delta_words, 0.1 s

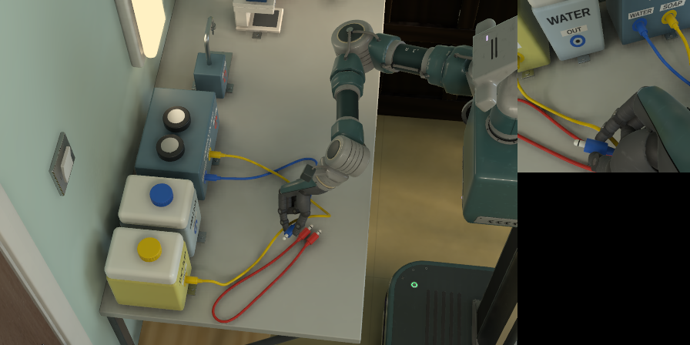R -3 1650 894, -16 76 -62, -75 32 58, 4, tips 15 32 124, 16 57 126, 7 45 62, -10 42 56, -22 42 51. Base. Camera 1736, -4 85 53, 100 4 0

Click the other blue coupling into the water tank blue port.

R left 21 away 3 tipnear 3 cw 13 tipright 4 close 4t503513496i502487495m500500501r500501500l500500500 B500500500
